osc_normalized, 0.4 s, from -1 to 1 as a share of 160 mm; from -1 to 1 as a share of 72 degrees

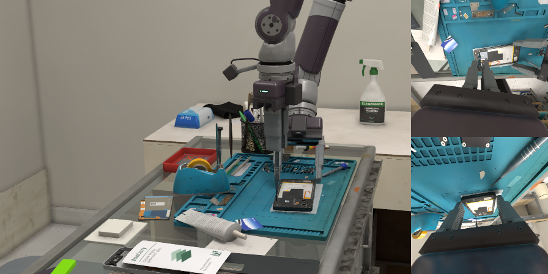R 402 75 29, -8 59 -80, -99 -14 0, 74. L 415 205 133, 0 0 -100, -22 -98 0, 14. Base. Camera 121 1414 486, 33 -91 -26, -94 -33 -3

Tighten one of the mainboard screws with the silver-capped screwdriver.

[0.000, 0.000, 0.000, 0.000, 0.000, 0.000, -0.45, 0.001, 0.008, 0.000, 0.000, -0.001, -0.555, 1.00, 0.000, 0.000, 0.000]
